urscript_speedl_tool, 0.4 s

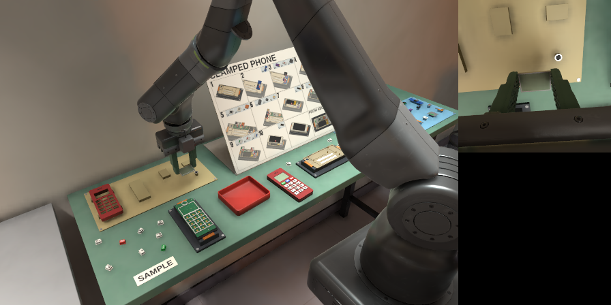R -139 531 685, -1 100 6, 84 -2 55, 39. Base. Camera 594, -2 58 81, 100 4 0

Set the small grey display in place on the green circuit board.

speedl(in_tool([-0.214, -0.101, -0.012, -0.05, 0.16, 0.00]), a=5)
rq_move(173)
set_base([0.000, 0.000, 0.000])
